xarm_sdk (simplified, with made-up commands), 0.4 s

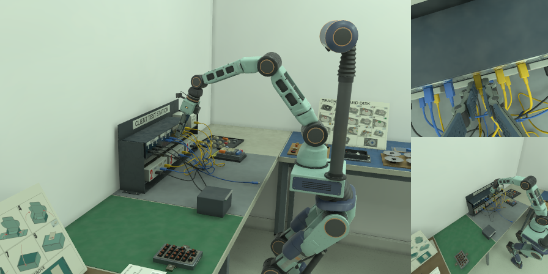R 679 -3 1001, 37 0 -93, 1 -100 0, 13. Base. Camera -86 1823 1536, 31 -91 -27, -94 -33 2
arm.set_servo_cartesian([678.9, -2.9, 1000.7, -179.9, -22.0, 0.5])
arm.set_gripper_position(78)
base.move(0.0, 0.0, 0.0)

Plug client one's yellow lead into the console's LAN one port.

arm.set_servo_cartesian([676.7, -3.1, 1000.3, -179.9, -22.0, 0.5])
arm.set_gripper_position(170)
base.move(-0.3, 0.0, 0.0)
